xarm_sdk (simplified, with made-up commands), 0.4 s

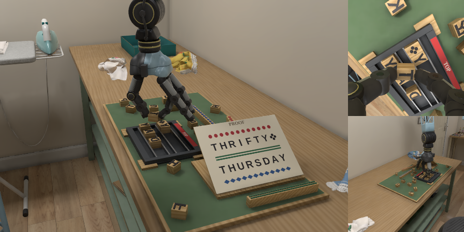R 397 273 89, 4 -2 -100, 97 -23 4, 26, tips 0 -26 176, 30 103 172, 0 23 178, -30 113 167. Camera 452 -630 484, 0 91 -41, 100 0 1
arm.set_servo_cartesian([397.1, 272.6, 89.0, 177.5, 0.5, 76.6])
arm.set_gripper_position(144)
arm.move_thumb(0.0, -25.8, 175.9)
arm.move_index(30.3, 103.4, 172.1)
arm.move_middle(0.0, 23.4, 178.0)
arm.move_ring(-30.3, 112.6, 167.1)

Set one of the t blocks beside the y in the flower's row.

arm.set_servo_cartesian([441.0, 236.9, 81.0, 177.7, 0.8, 108.5])
arm.set_gripper_position(62)
arm.move_thumb(0.0, -21.1, 174.7)
arm.move_index(30.3, 103.3, 172.2)
arm.move_middle(0.0, 17.1, 176.3)
arm.move_ring(-30.3, 111.8, 167.9)
